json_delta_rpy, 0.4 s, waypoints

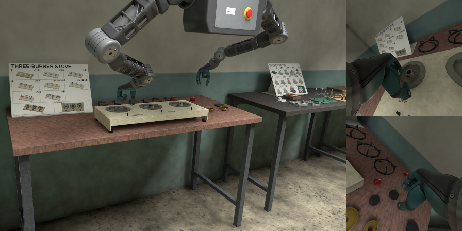R 480 -402 175, 0 0 -100, 99 17 0, 45, tips 15 17 124, 24 76 126, 6 77 126, -10 40 66. L 399 220 118, 20 1 -98, -90 -38 -19, 19, tips 17 -23 106, 17 -71 107, 6 -43 74, -10 -40 66. Base. Camera -907 965 490, 74 -61 -27, -62 -78 6

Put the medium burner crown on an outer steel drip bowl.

{"right": {"position": {"x": -13.4, "y": -13.5, "z": -12.0}, "rotation": {"roll": 0.0, "pitch": 0.0, "yaw": -6.5}, "grip": 0.72, "thumb": {"thumb_x": 0.0, "thumb_y": -14.0, "thumb_z": 0.0}, "index": {"index_x": 0.0, "index_y": 14.0, "index_z": 0.0}, "middle": {"middle_x": 0.0, "middle_y": 13.0, "middle_z": 0.0}, "ring": {"ring_x": 0.0, "ring_y": 0.3, "ring_z": -0.6}}, "left": {"position": {"x": 11.6, "y": 22.0, "z": 6.8}, "rotation": {"roll": -0.3, "pitch": 1.1, "yaw": 0.0}, "thumb": {"thumb_x": -0.1, "thumb_y": -0.2, "thumb_z": -0.1}, "index": {"index_x": 0.0, "index_y": -0.1, "index_z": 0.1}, "middle": {"middle_x": 0.1, "middle_y": 0.2, "middle_z": -0.7}, "ring": {"ring_x": 0.0, "ring_y": 0.0, "ring_z": 0.1}}, "base": {"forward": -0.2, "left": 0.0, "turn_left": 0.0}}
